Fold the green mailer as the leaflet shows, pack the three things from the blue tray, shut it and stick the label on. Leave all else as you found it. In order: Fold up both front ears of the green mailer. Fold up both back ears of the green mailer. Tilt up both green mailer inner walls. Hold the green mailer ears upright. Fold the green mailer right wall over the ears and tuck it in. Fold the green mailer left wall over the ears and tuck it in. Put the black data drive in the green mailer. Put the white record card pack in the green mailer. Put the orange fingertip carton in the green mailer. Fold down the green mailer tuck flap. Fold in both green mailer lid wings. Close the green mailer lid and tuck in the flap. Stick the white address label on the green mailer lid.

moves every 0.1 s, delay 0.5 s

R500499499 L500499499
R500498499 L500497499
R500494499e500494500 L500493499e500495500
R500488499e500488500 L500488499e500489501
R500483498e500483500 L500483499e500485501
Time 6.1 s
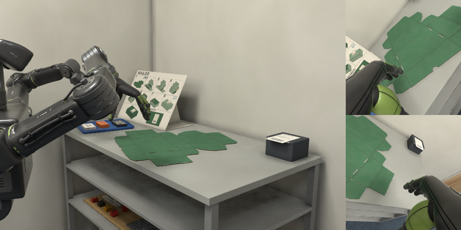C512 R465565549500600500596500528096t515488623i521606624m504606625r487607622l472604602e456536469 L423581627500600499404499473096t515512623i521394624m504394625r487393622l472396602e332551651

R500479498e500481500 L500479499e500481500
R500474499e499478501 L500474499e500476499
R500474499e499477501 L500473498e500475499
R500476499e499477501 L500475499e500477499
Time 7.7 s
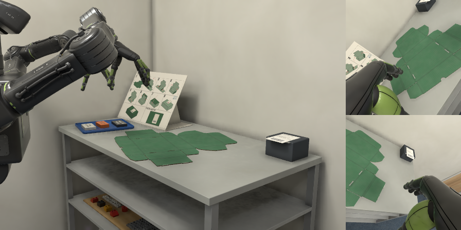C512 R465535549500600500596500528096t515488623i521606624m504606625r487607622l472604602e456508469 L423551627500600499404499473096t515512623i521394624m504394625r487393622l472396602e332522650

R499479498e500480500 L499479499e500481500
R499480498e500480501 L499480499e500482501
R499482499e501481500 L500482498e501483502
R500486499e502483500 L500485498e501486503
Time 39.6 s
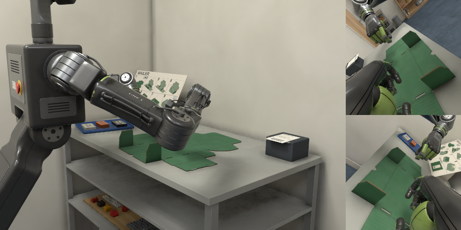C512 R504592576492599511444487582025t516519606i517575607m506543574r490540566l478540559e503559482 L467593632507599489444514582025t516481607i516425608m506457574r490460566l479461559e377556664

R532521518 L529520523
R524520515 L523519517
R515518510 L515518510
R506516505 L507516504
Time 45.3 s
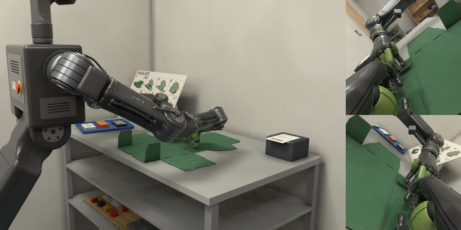C512 R518609614482594529448466578014t517526606i517568608m506543574r490540566l479539559e498566524 L507610631519594471448535578012t517472606i517433608m506457573r490459564l478460558e418563644

R510490457497500498500i500495500 L464490526503500502500i501505500
R509498453e504499461 L460498526501500501500e468498517
R508502450499500500500i500498500 L458501526501500501500e465498516
R508503449 L457503526t500499500i500501500
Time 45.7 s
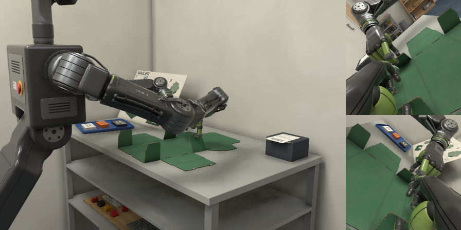C512 R521594608490598516445481581029t517518607i516580607m506543574r490540566l479539559e504558520 L503595637511598484446519582030t516484607i516420608m506457574r490460566l479461559e414555651

R506503451499500500500 L457503525
R505504453 L458504522500501501500
R500509455 L459508517
R492514460 L460513508
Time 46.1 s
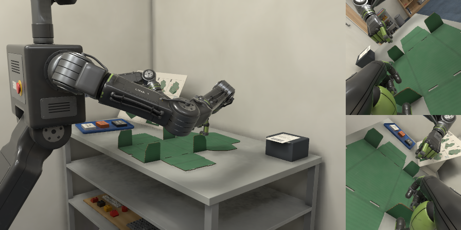C512 R526591589493599512445486582025t516519606i516575607m506543574r490540566l479539559e507556505 L487592649508599489445514583026t516481607i517425608m506457574r490460566l479461560e402553659

R483519466 L462519498501500500500
R476524471e486501467 L464524489e463502499
R475526477 L469526486
R480525484 L477525487
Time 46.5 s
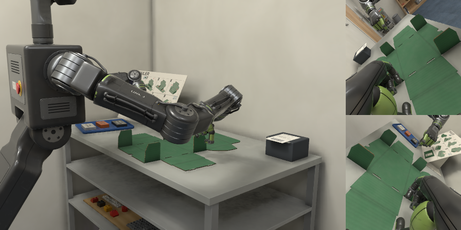C512 R528593568493599511445487583025t516519606i516575607m506543574r490540566l479539559e506556486 L468594659507599489446513583024t516480607i517425608m506457574r490460566l479461560e385553664

R487522491500500500500 L487522491
R494519496 L495519496
R498513500 L499513498
L500506499
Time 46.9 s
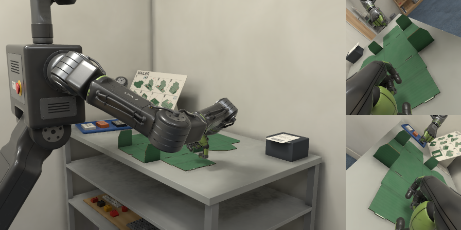C512 R520603554493599511445487583025t516519606i516575607m506543574r490540566l479539559e500557470 L452603658507599490446512583024t516480607i517426608m506457574r490460566l479461560e368554665

R499501499t501500500
Lt501501500
hold
Rt501500501
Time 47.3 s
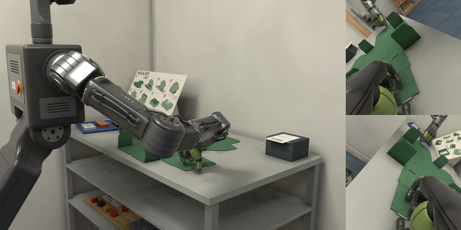C512 R516612551493599511445487583025t516519606i516575607m506543574r490540566l479539559e496559465 L447613655507599490446513583024t516480607i517426608m506457574r490460566l479461560e362556663

R499501499500500500500
Rt502499501 L499500500
Rt501499501
Lt500501500
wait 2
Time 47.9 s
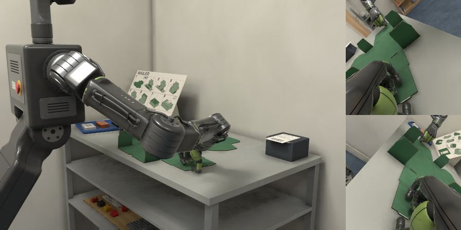C512 R516612551494599511445488583024t516520606i516575607m506543574r490540566l479539559e496560465 L448614655507599490446512583024t517481606i517426608m506457574r490460566l479461560e363557663

R496501502 L500499497
R494501505 L501499493
R494501506499499500500 L501500492501499501500
R495501505498500499500 L502500494502500501500
R496500503497500498500t500499501 L502499497503500502500
R497500502495500497500 L501499498504500503500t500499500
R497498502494500496500t500501500 L500497498506500504500
R497495501493500495500 L500494497508500505500t500498499
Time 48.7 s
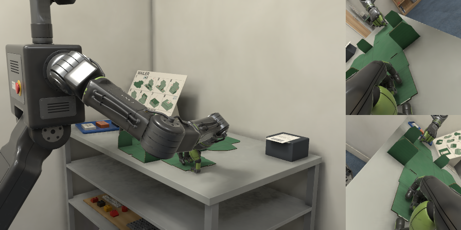C512 R515612552494599510445488583024t517519606i516575607m506543574r490540566l479539559e496560466 L448614654507599490446512583025t517481606i517426608m506457574r490460566l479461560e362557663

R497493501492499495500t500502499 L500493497508500505500
R498491502493500495500 L501492497507500505500
R497489503495500497500t500503498 L502489496505500503500t499497499
R496487504 L502487495503500501500
